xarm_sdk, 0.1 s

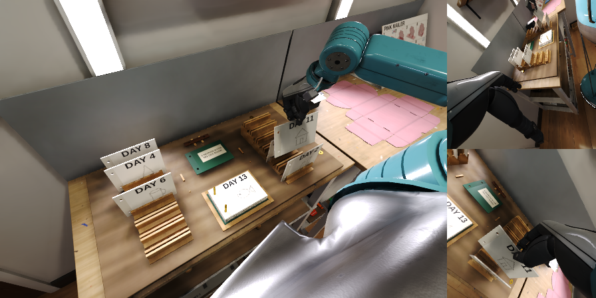R 305 -503 1023, -26 -12 -96, 95 -20 -23, 0, tips 16 42 123, 21 55 125, 3 53 124. L 361 330 1056, 0 0 -100, -49 87 0, 96, tips 15 12 123, 21 -106 124, 4 -106 125. Base. Head -42 48. Camera 117 -54 1389, 50 -45 -74, -67 -74 0
right.set_servo_cartesian([305.3, -503.1, 1023.4, -166.3, 9.6, 80.7])
right.set_gripper_position(0)
right.move_thumb(15.9, 41.7, 123.3)
right.move_index(21.3, 54.9, 125.0)
right.move_middle(3.1, 53.2, 124.0)
left.set_servo_cartesian([361.0, 330.1, 1055.6, -180.0, 0.2, -150.5])
left.set_gripper_position(850)
left.move_thumb(15.2, 12.0, 123.1)
left.move_index(21.2, -105.7, 124.2)
left.move_middle(4.1, -106.2, 125.3)
base.move(0.0, 0.0, 0.0)
head.move(-42.3, 47.6)

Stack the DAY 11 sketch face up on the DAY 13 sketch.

right.set_servo_cartesian([320.2, -453.6, 1026.1, -153.4, 9.0, 82.7])
right.move_thumb(17.0, 57.4, 117.1)
right.move_index(20.5, 45.6, 121.3)
right.move_middle(4.1, 46.2, 120.5)
left.set_servo_cartesian([361.2, 330.2, 1055.2, -180.0, 0.1, -150.5])
base.move(0.0, 0.1, 0.0)
